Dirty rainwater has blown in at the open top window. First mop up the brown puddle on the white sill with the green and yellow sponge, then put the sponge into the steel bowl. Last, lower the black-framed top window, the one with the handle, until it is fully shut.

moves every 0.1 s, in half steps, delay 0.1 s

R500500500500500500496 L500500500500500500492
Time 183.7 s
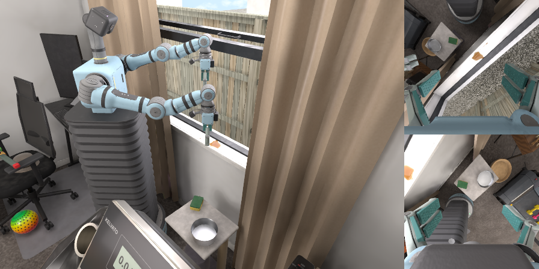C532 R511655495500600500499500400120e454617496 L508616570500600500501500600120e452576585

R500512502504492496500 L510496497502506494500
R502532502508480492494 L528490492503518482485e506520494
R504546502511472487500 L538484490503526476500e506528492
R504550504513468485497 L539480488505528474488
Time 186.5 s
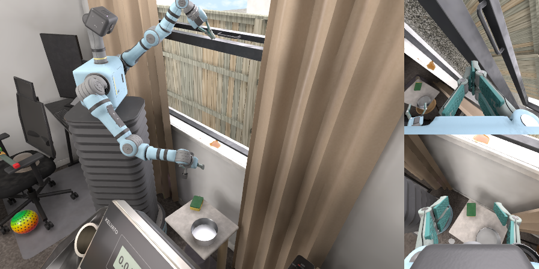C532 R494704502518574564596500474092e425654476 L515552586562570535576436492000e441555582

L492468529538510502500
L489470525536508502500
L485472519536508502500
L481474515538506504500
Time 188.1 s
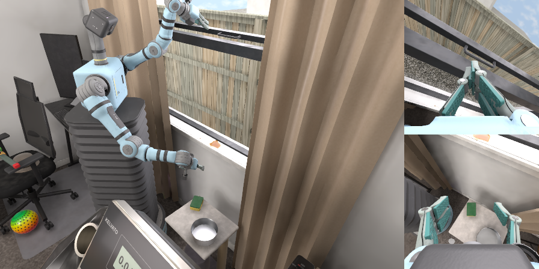C532 R494708502518574564596500473092e425658476 L508545594566547559575455452000e446570576

R500540500e500542498 L500542500e500542500
R500548500e500544500 L500548500e504552498
R500554500e502542502 L498552500e506558498
R500548500e500542500 L498548500e502550498
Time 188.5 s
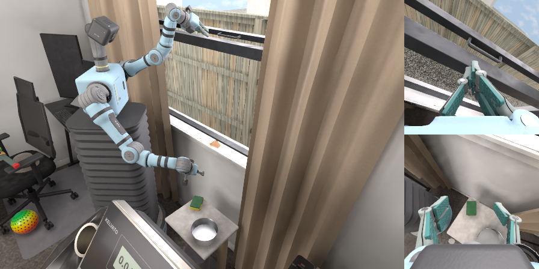C532 R494719502518574565596500474092e425667476 L508555593566547559575455452000e446581575

R500540500e500542500 L500542500e500542500
R500538500e500542500 L500540500e500540500
R500538500e500542500 L498540502e498538502
R500540500e500544498 L498540502e498540500
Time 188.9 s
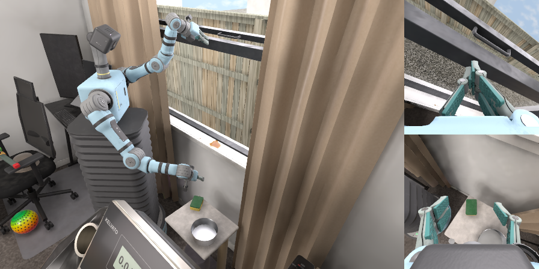C532 R494727502518574564596500474092e425676476 L508564594566547559575455452000e446590575

R500544500e500544500 L498542500e500542500
R500546500e500544500 L500546500e500546500
R500540500e500544498 L500542500e500542500
R500542500e500544500 L500542500e500542500
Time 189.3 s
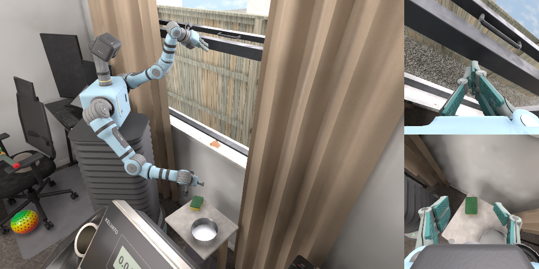C532 R494737502518574564596500473092e425685476 L508574594566547559575455452000e446600575

R500540500e500542500 L498540500e500540500
R500542500e500542500 L498542500e500542500
R500540500e498544498 L500540500e500540500
R500542500e498544500 L500542500e500542500
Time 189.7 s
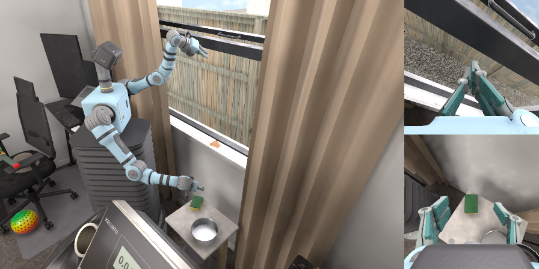C532 R494746502518574564596500473092e425694476 L508583593566547559575455452000e446608575

R500544500e500544500 L500544502e500544500
R500544500e500544500 L500542500e500544500
R500542500e498544500 L500542500e500542500
R498542500e498544500 L498544500e500544500
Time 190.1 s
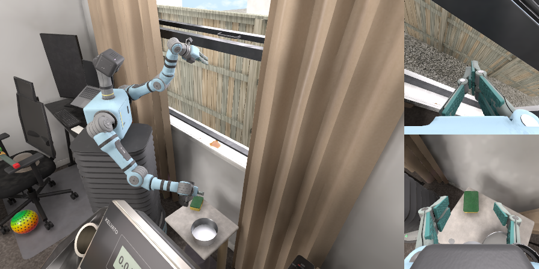C532 R494755502518574564596500473092e425704476 L508592593566547559575455452000e446618575

R498542500e500542500 L498544500e502546500
R500540500e500540500 L500538500e500540500
R500540500e500540500 L500540500e500540500
R500540500e500542500 L500540502e500540500
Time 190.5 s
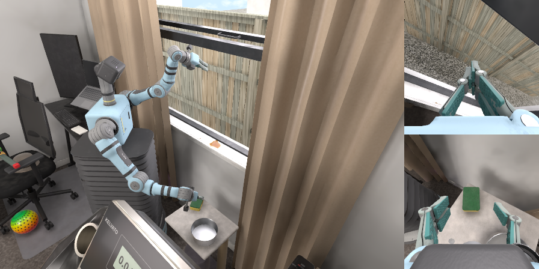C532 R494764502518574564596500473092e425712476 L508601593566547559575455452000e446627575

R500542500e500542500 L498542500e500542500
R500538500e500542500 L498538500e498538502
R500530500e498542498 L500530500e494528502
R500522500e498536498 L500522502e494520504
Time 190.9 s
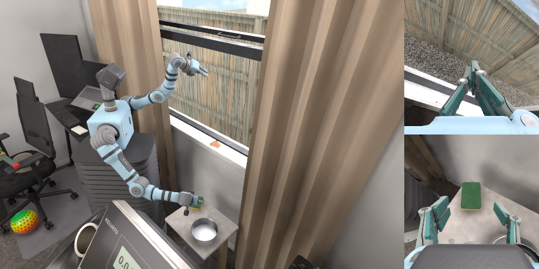C532 R494772502518574564596500473092e425721476 L508609593566547559575455452000e446634576

R500514502e498520500 L498512502e498512502
hold
L500502500
R498500500
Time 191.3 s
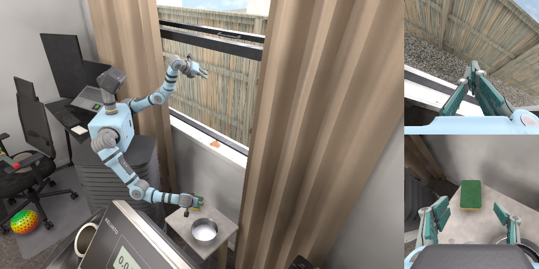C532 R494774502518574564596500473092e425724476 L507610594566547559575455452000e445635576

hold
hold
R503526512
R505550524
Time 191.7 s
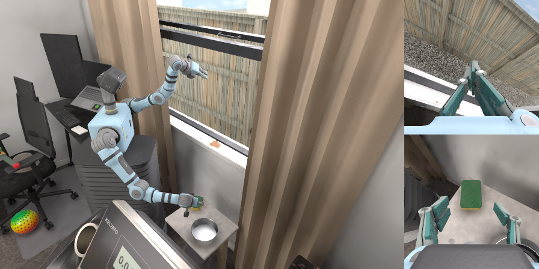C532 R494775503518574565596500474092e425724477 L507610594566547559575455452000e445636576

R506558528
R505556526
R503546518
R503534512
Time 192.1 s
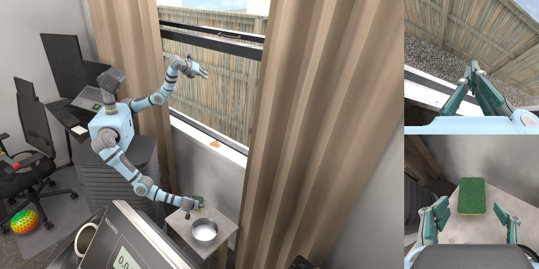C532 R495787508517574565597501474092e430721482 L508610594566547559575455452000e445636576

R502520504498502498500
hold
hold
R500500500500500500460
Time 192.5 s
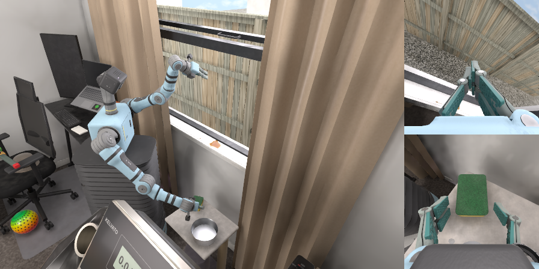C532 R495789509518574565596500473092e431720482 L508610594566547559575455452000e445636576

R500500502500500500460
R500500500500500500460
R500500500500500500465
hold
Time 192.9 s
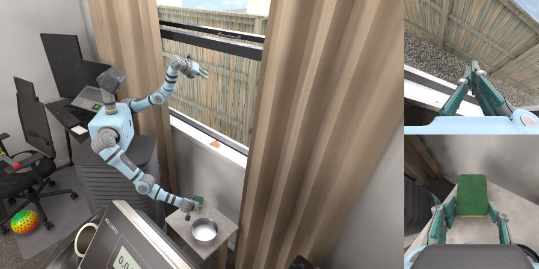C532 R495789509518574565596500473050e432720482 L508610594566547559575455452000e445636576

hold
hold
hold
R502466502
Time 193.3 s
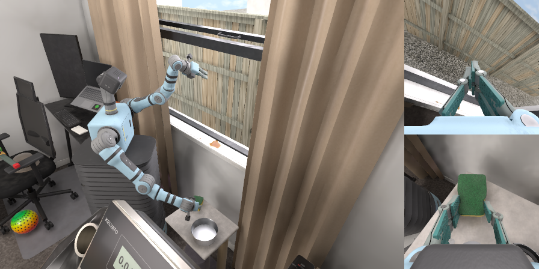C532 R495789509518574565596500473049e432720482 L508610594566547559575455452000e445636576

R502428506
R501414520500496500500
R506412536504492502500
R511410545506490502500
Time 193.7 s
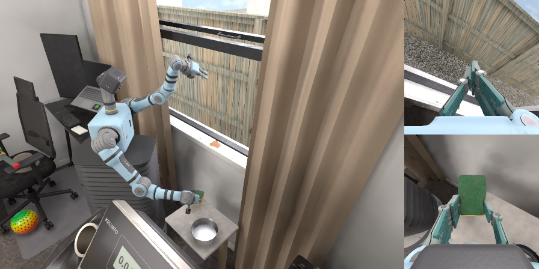C532 R496772512517574565597500475049e427724483 L507610594566547559575455452000e445636576

R513412551506490502500
R511412553506488502500
R511412555506488502500
R511410555506488500500
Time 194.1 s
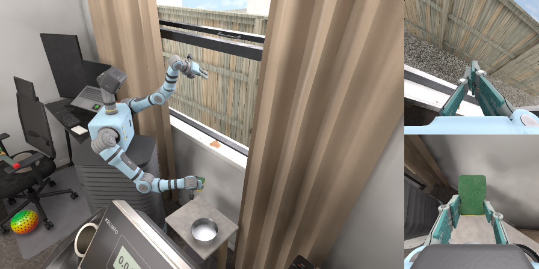C532 R499754523512573568598501482049e432721488 L508610594566547559575455452000e445636576

R509410556506488500500
R509410558506488502500
R509414560504490502500
R507414562504490500500
